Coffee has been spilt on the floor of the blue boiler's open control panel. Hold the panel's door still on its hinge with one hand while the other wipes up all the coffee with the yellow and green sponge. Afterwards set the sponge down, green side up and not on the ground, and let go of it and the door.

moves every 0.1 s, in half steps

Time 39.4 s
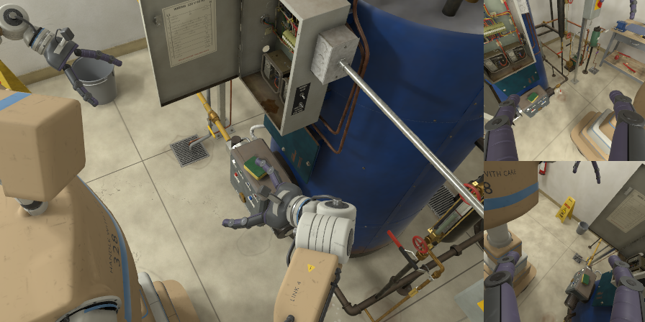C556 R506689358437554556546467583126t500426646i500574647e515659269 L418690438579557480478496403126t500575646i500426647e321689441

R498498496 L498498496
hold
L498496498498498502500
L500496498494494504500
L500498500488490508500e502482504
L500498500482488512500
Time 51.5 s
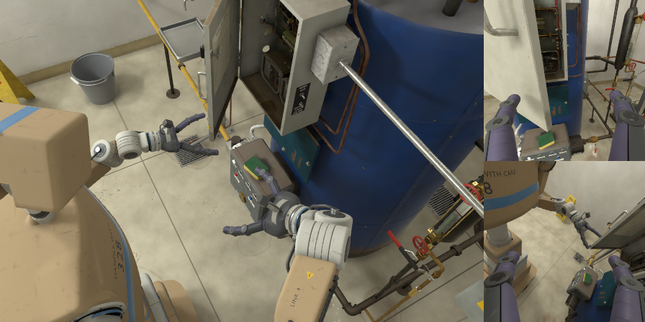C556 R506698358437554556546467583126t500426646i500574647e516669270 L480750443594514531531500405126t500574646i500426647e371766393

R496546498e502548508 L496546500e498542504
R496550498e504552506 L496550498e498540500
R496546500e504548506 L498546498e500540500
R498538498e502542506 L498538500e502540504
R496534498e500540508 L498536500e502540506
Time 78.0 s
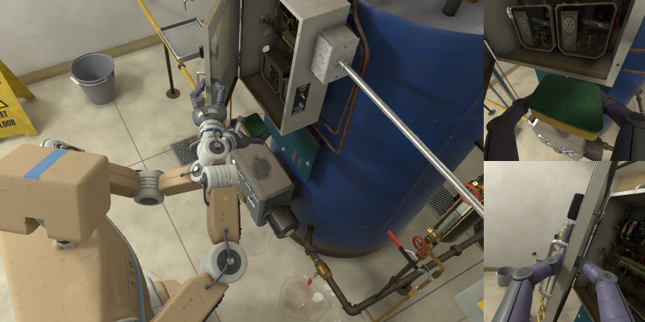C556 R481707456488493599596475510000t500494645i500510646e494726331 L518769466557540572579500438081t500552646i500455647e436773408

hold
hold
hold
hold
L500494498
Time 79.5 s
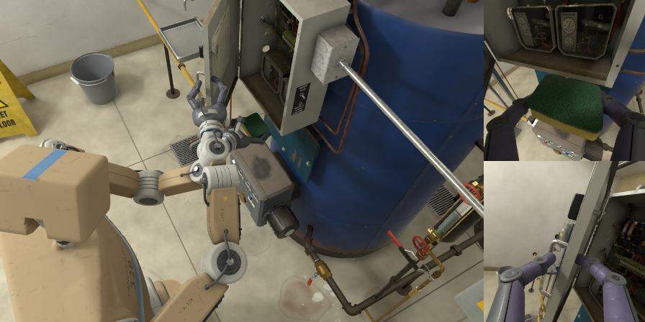C556 R480707455487493599596474510035t500474646i500526647e494726331 L518768466557539572579500438081t500552646i500455647e436773408

Rt500487500
hold
hold
R500498488 L498500498
R502498476 L498506498
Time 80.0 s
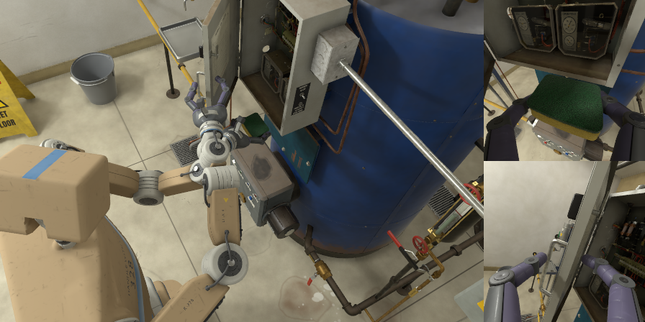C556 R481707454488493599596474510049t500467646i500533646e495726330 L518769467557539572579500438081t500552646i500455647e435773408

R504500458 L496512498500502500500
R506502442 L496518500
R508502426e550520444 L496522502500502500500
R510502412e554516432 L496520500
R513502400500500498500e554516422 L496520500500502500500
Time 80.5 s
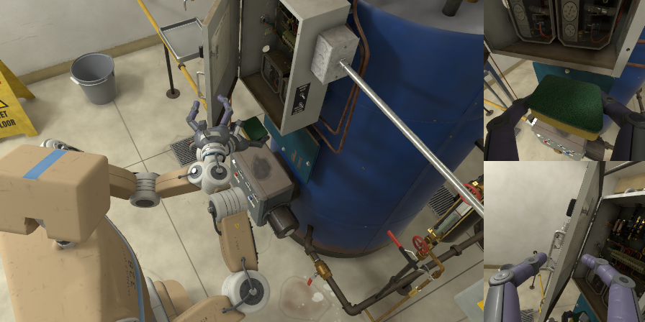C556 R483709435488493599596474510049t500467646i500533646e507731317 L517775467558540571578500437081t500552646i500455647e432777408

R519500396500500496500e550516414 L496520502500502500500
R529498402500500494500e542508414 L496522502500502500500
R537492404498502490500 L496522502500502500500
R544490408498502486500 L496524502
R547488406498504486500 L496522504500502500500
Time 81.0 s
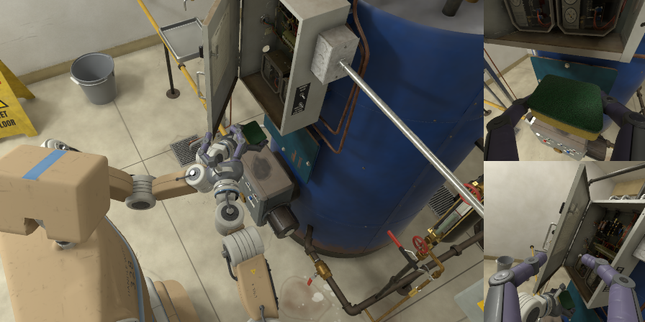C556 R492708411490495599594467508049t500467646i500533646e518732293 L517782468559540571577500436081t500552646i500455647e428780408

R548488408498504486500e517482404 L494522504
R548488408496504484500 L494522504500502500500
R548486408496502484500 L496522504
R548486410498502486500 L494522504498502500500
R544488418498504488500 L494520504
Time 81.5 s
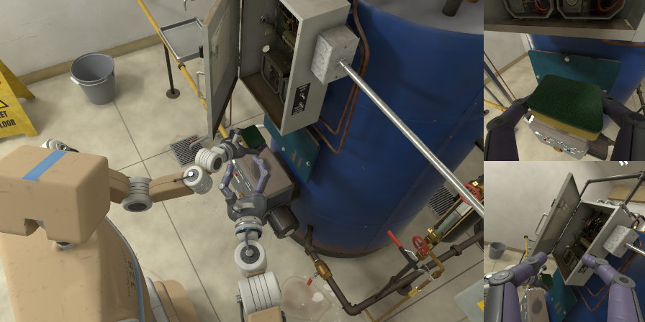C556 R507706384494498600589454505049t500467646i500533646e520729266 L516789470560541569576500435081t500552646i500455647e425783408

R534490436498504490500 L496516504500502500500
R522492458498502492500 L496512502e494504510
R508496482
hold
hold
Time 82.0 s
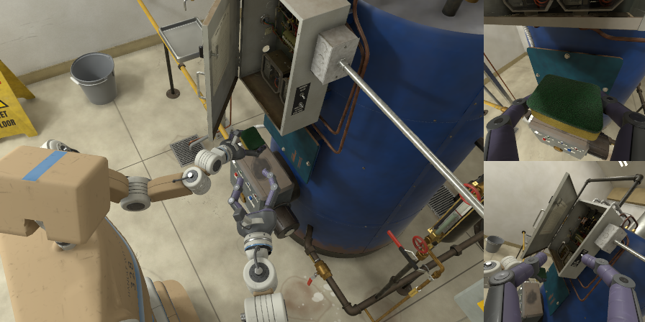C556 R511705376495500600586450504049t500467646i500533646e518728255 L516792470560541569575500434081t500552646i500455647e423784409

hold
hold
hold
R494496504 L496498504
hold
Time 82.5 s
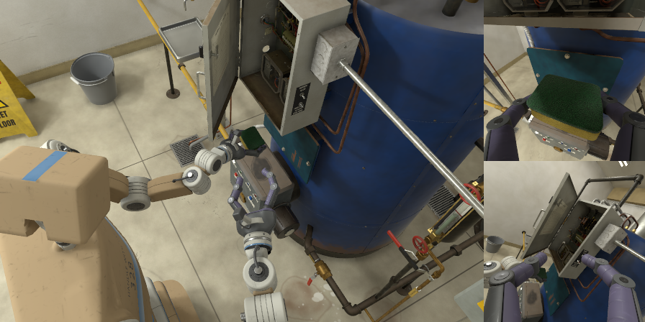C556 R511705376495500600586450505049t500467646i500533646e518728256 L516792470560541569575500434081t500552646i500455647e423784409

R494498504
R496498502
hold
hold
R496500500 L496500500
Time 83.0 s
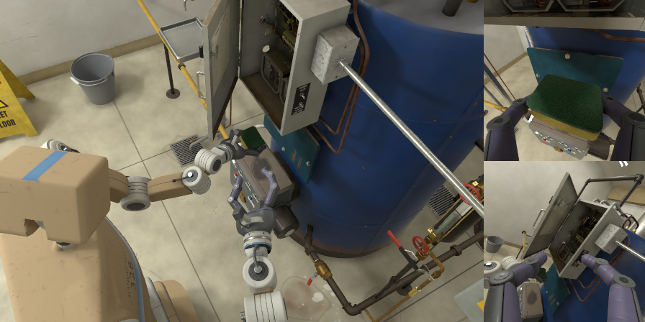C556 R511705377495500600586450505049t500467646i500533646e518728256 L516792470560541569575500434081t500552646i500455647e423784409

R496508500e502518506 L496508500e504508500
R496520500e502538510 L496518500e504520500
R498528500e502552514 L496530500e504530502
R496536502e502558514 L498536500e504536502
R496546502e502564512 L498546502e502542500
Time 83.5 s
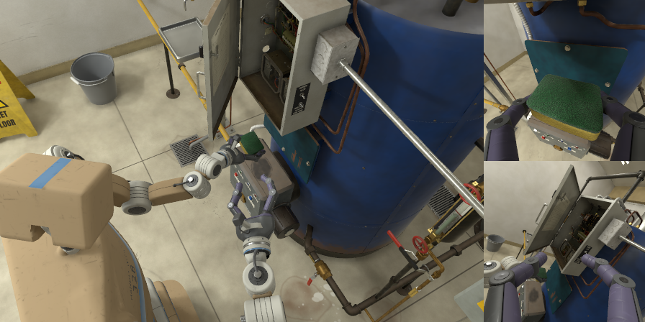C556 R511712377495500600586450505049t500467646i500533646e518738258 L516799470560541569575500434081t500552646i500455647e423791409

R496548500e502564510 L498548500e502542500
R496540500e502554510 L496540500e502540500
R496538500e502552510 L496540500e502540500
R496538500e502550510 L496538500e504540502
R496536502e502548508 L498536500e504538502
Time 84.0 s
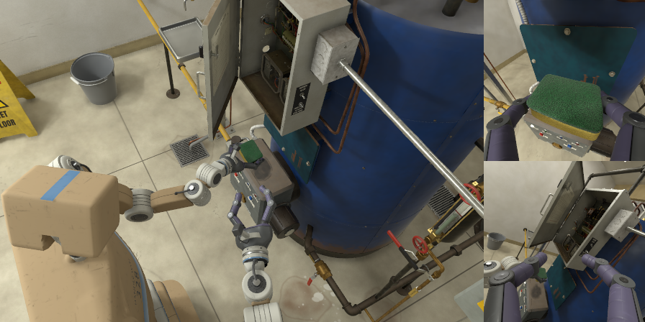C556 R511726377495500600586450504049t500467646i500533646e518754260 L516813470560541569575500434081t500552646i500455647e422803409

R498536502e502546508 L498534500e504538502
R498538500e502550508 L496538500e504540502
R496540500e502552508 L496540500e504540502
R496536500e502548508 L498536500e504538502
R496536500e502548508 L498536500e506538502
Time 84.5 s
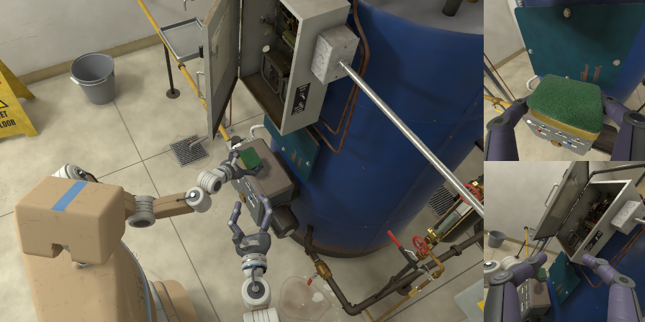C556 R511737377495500600586450504049t500467646i500533646e519767262 L516824470560541569575500434081t500552646i500455647e423815409

R496536500e502546508 L496536502e504538502
R498536502e502546508 L496536500e504538502
R498534500e504544508 L498534500e506538502
R496536500e504546508 L498534500e506540502
R496538500e502550510 L496538500e504542502
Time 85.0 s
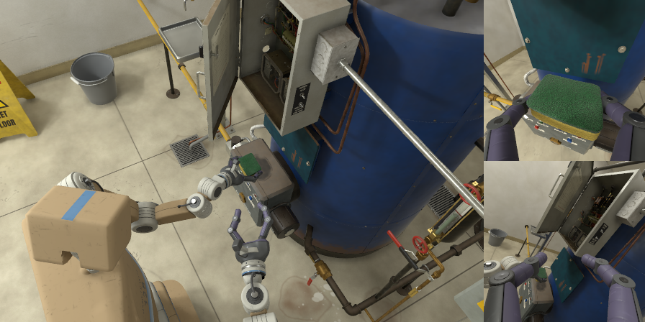C556 R511748377495500600587450504049t500467646i500533646e520780263 L516835470560541569575500434081t500552646i500455647e423826409

R496538500e502550510 L498540500e504540502
R496536500e502548510 L498538500e506540502
R496530500e504546512 L498530500e506540502
R496524500e506540514 L498522500e508536504
R496514500e504528514 L496512500e508524504
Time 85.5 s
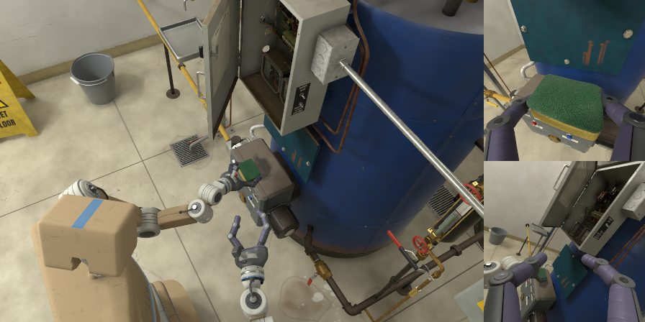C556 R511757377495500600586450505049t500467646i500533646e521792266 L516844470560541569575500434081t500552646i500455647e424837410

R496502500e502512508
Re500504502
L498498500
hold
hold
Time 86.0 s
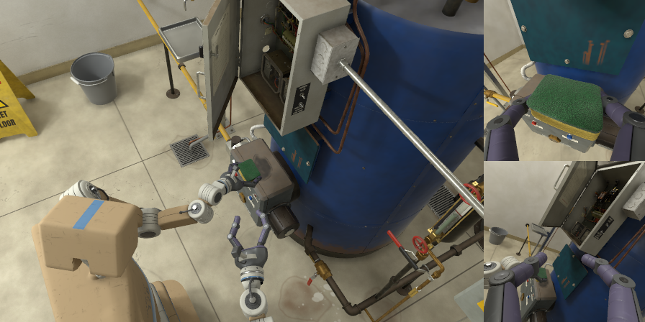C556 R511757377495500600586450504049t500467646i500533646e521793267 L516844470560541569575500434081t500552646i500455647e424839410

L504512518500502500500
L512528536500504500500
L518542552500506500500
L522552564500508500500
L524556570498508500500
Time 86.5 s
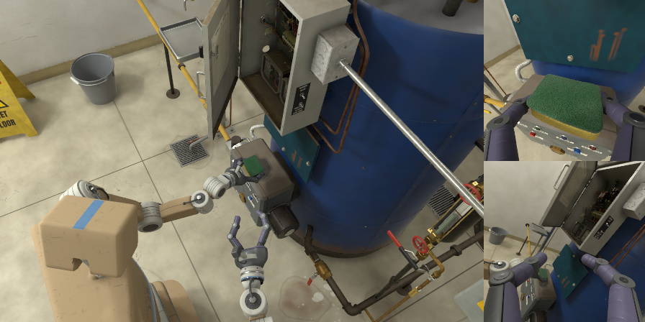C556 R511757377495500600586450504049t500467646i500533646e521793267 L521855483563541566572501431081t500552646i500455647e424837415

L524554564498508498500
L518552550500506498500
L510552536500506500500
L504546520
L500536506
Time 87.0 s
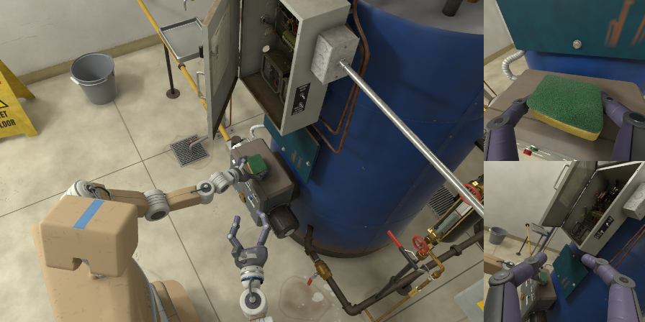C556 R511757377495500600586450504049t500467646i500533646e521793267 L526868494566541564569500428081t500552646i500455647e429830424

L498528500
L496522498
L496510498
hold
hold
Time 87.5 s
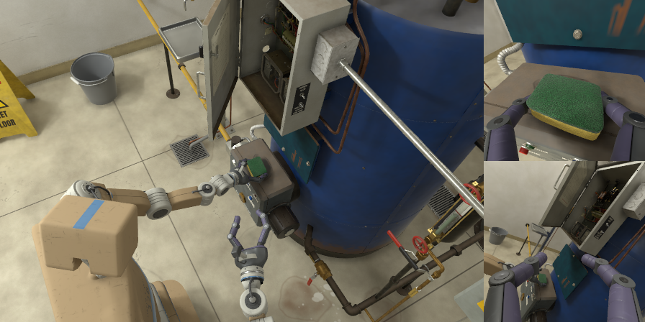C556 R511757377495500600586450504049t500467646i500533646e521793267 L526874494566541563569500428081t500552646i500455647e431828424

hold
Lt500499501i500502501
Lt500507502i500490502
Lt500516501i500478501
Lt500520499i500477499
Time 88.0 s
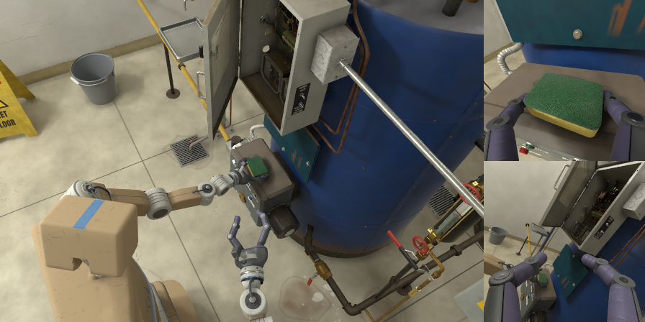C556 R511757377495500600586450505049t500467646i500533646e521793267 L526874494566541563569500428109t500565647i500439649e431828424

Lt500513499i500481498
Lt500506499i500490498
Li500496499
hold
hold
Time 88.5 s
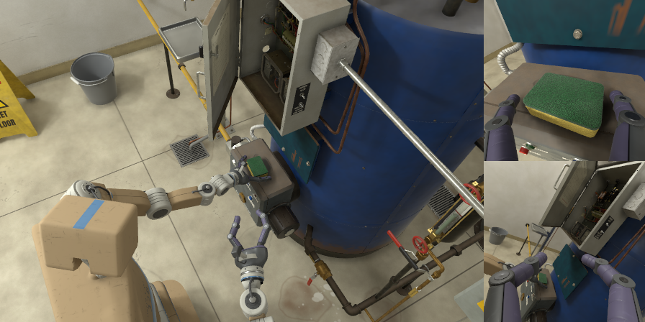C556 R511757377495500600586450505049t500467646i500533646e521793267 L526874494566541563569500428126t500575646i500426646e431828424

hold
L496488498
L492474496
L490456492
L488442488500500498500
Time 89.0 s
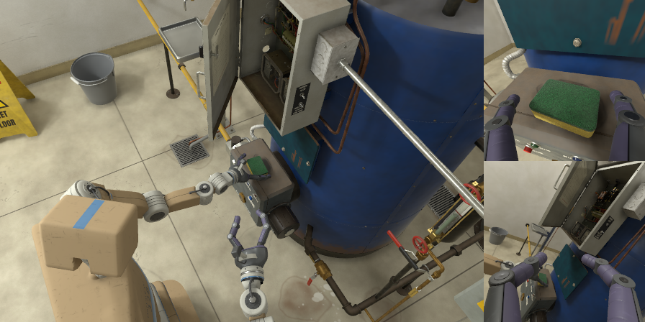C556 R511757377495500600586450505049t500467646i500533646e521793267 L525869493566541563569500428126t500575646i500426646e428831423

L484430480504498496500e476522488
L478424468510494492500e474524480
L474422456516492488500
L472422450518492486500
L472420450520490486500
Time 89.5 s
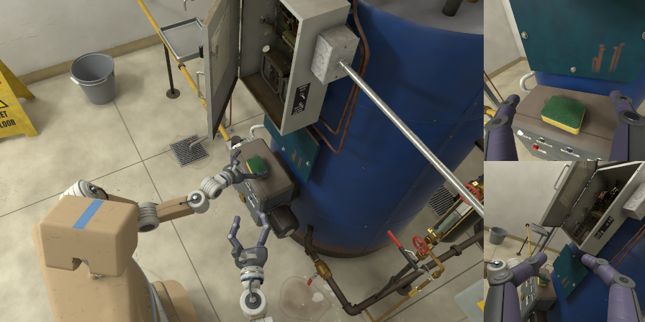C556 R511757377495500600586450505049t500467646i500533646e521793266 L519849484566530569572501431126t500575646i500426646e421839416

L476416452522488486500
L480412456522488484500
L486412464524488482500
L490410468524488482500e518492484
L492406468524488482500
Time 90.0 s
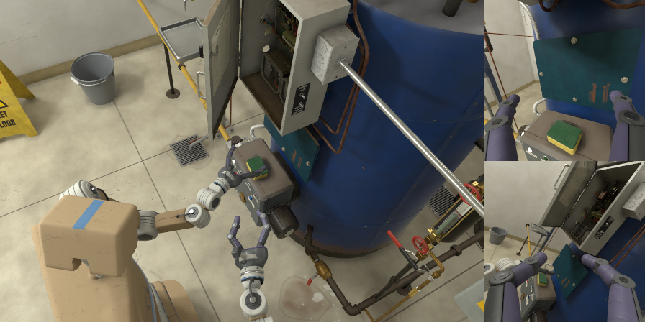C556 R511757377495500600586450505049t500467646i500533646e521793267 L514822472560502580580503440126t500575646i500426646e421840408

L494406470524488482500
L494408472524488482500
L494408472524488482500e530478506
L494406470526488482500e534474512
L494414476522488484500e532476502
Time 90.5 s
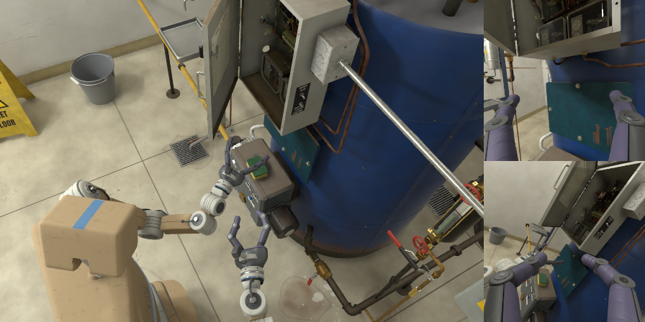C556 R511757377495500600586450504049t500467646i500533646e521793266 L513797464549475583586502450126t500575646i500426646e428836407

L494430480518490486500
L494454486512494490500
L496480494
L496494500
hold
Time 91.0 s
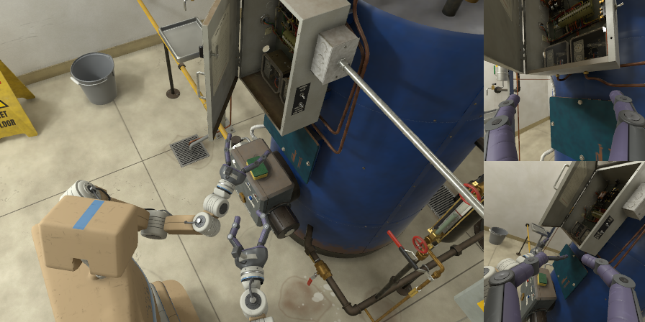C556 R511757377495500600586450504049t500467646i500533646e521793267 L513789461544466583588500453126t500575646i500426646e432833406

hold
hold
hold
L498500502
hold
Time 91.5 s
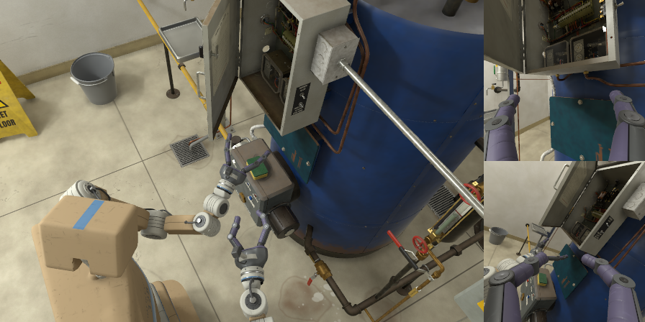C556 R511757376495500600586450504049t500467646i500533646e521793267 L513789462544466583588500453126t500575646i500426646e432833406

hold
hold
L496460500
L496424500
L496412500
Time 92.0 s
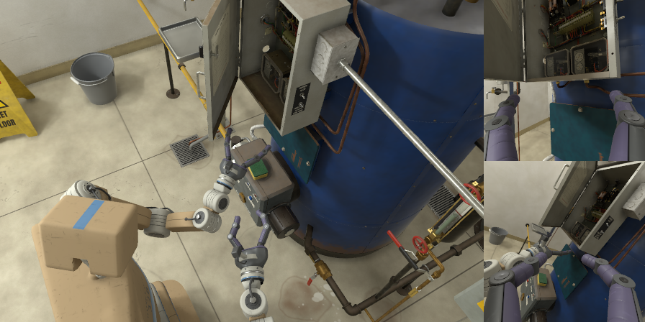C556 R511757377495500600586450504049t500467646i500533646e521793267 L513781462544466583588500453126t500575646i500426646e435830406

L494416502
L484436504e518478518
L470458508502502500500e500496522
L462478512502504498500e486510520
L458492514500504498500
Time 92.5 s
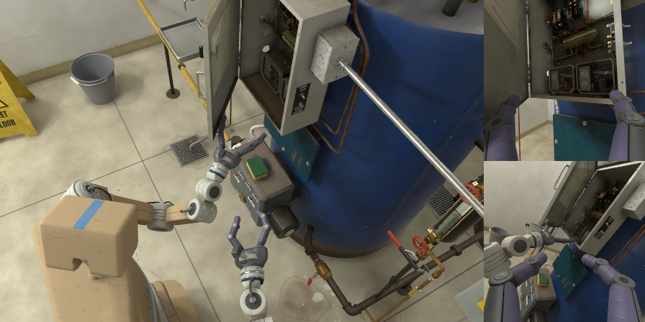C556 R511757377495500600586450505049t500467646i500533646e521793267 L508766463546466582587500452126t500575646i500426646e438827410

L456498516502508498500
L454498518502510498500
L450500524502512498500
L450498524502514498500
L450498526502516498500
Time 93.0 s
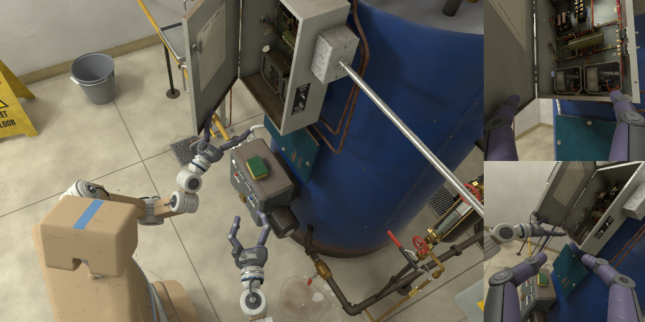C556 R511757377495500600586450505049t500467646i500533646e521793266 L496767468553464577582500443126t500575646i500426647e427834419

L450496528504516498500
L452498532504516498500e424512574
L454498534502518496500
L456498534502518496500
L458498534502518498500
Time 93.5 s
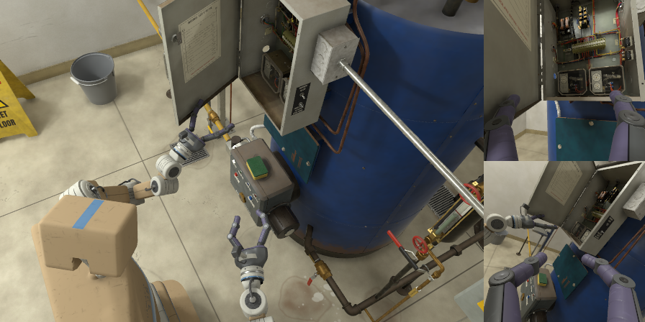C556 R511757377495500600586450505049t500467646i500533646e521793267 L483766478565461565571500429126t500575646i500426647e405837438

L462498538502518498500
L464498540502518496500
L466498538502518496500
L470498536502518498500
L478496528502514498500e428442536
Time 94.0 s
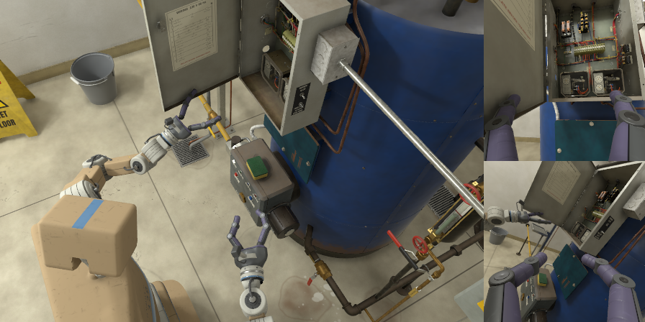C556 R511757377495500600586450505049t500467646i500533646e521793267 L475767487573459554559500420126t500575646i500427647e375824456

L488498516500510498500
L500504498
L510514478
L516526462498500502500
L516540454496500506500
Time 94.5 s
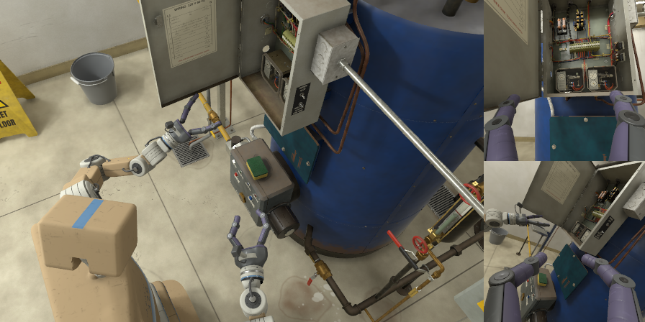C556 R511757377495500600586450505049t500467646i500533646e521793267 L476771485576459551556500417126t500575646i500426647e372824456

L510556450492500514500
L504568448488500520500
L500570448486500520500
L500570450486500520500
L500558458488500518500
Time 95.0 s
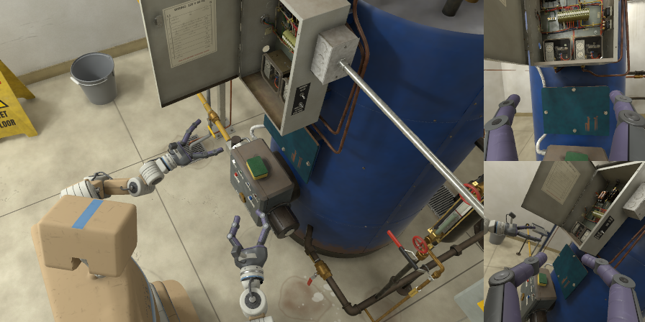C556 R511757377495500600586450505049t500467646i500533646e521793267 L478791471581480555556500417126t500575646i500426647e374835444

L500544468490500514500
L500524480494500508500
L498506492498500504500
hold
L498496500
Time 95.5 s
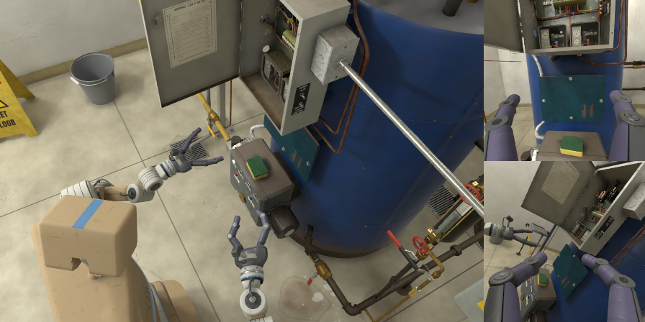C556 R511757377495500600586450505049t500467646i500533646e521793267 L478796467582487555556500417126t500575646i500426647e375839439

hold
hold
hold
hold
hold
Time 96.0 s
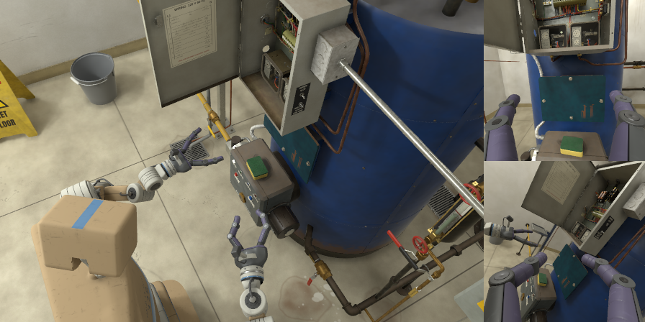C556 R511757377495500600586450505049t500467646i500533646e521793267 L478796467582487555556500417126t500575646i500426647e375839439

hold
hold
hold
hold
hold
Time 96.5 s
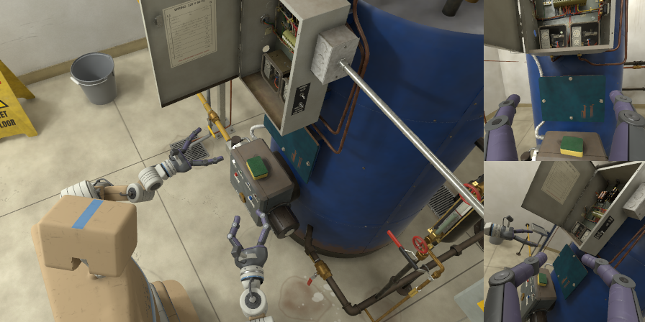C556 R511757377495500600586450505049t500467646i500533646e521793267 L478796467582486555556500417126t500575646i500426646e375839439

hold
hold
hold
hold
hold
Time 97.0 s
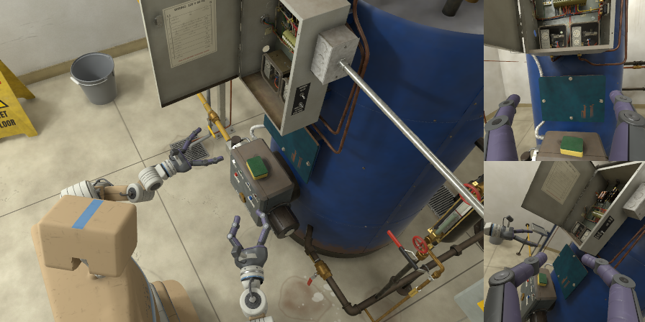C556 R511757377495500600586450505049t500467646i500533646e521793267 L478796467582486555556500417126t500575646i500426646e375839439

done
